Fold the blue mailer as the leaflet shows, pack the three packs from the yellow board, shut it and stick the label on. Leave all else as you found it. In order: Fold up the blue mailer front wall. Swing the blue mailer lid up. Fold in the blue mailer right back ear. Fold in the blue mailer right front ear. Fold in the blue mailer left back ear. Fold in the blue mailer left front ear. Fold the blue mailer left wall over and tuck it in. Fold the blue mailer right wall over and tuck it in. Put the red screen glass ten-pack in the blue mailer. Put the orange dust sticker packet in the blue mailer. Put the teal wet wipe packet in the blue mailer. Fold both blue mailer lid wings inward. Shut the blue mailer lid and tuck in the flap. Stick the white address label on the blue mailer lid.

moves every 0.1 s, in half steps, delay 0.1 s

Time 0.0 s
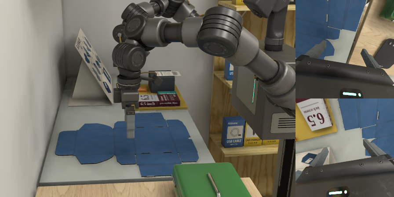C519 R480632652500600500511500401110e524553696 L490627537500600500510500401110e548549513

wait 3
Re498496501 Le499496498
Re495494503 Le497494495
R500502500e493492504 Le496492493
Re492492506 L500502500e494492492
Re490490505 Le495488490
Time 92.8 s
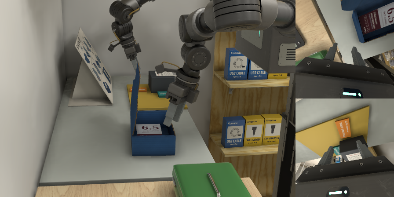C519 R493634718534594500497501600072e521536729 L521623540472596505549510586046e551530483

hold
hold
hold
R498502498
hold
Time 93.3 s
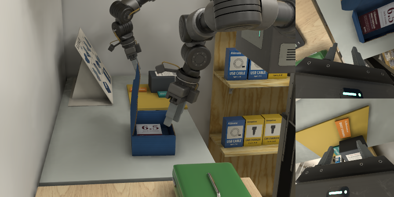C519 R493634718534594501497500600072e521536729 L521623540472596505549510586046e551530483

hold
hold
R500534502
R498568504
R496594506
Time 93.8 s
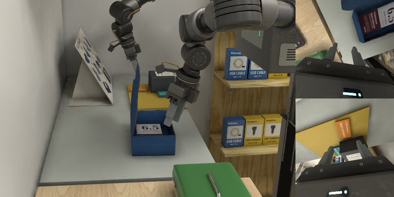C519 R493638718534594501497500600072e520540728 L521623540472596505549510586046e551530483

R494592506502502500500e487574481
R496574504
R498550500500502502466
R500524498
R502508500
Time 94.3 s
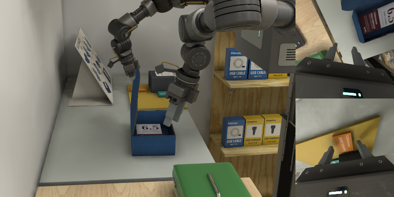C519 R492655718534594501498500600072e518552724 L521623540472596505549510586046e551530483

R502500502500500500500
hold
R500500500
hold
hold
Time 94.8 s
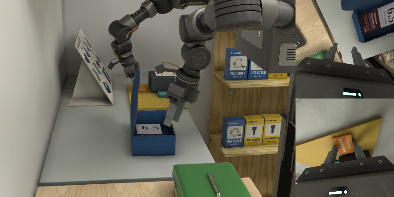C519 R492656719534594501498500600049e518552724 L521623540472596505549510586046e551530483

R500492500
R500456500
R500412498
R502382494
R507386484500504500500
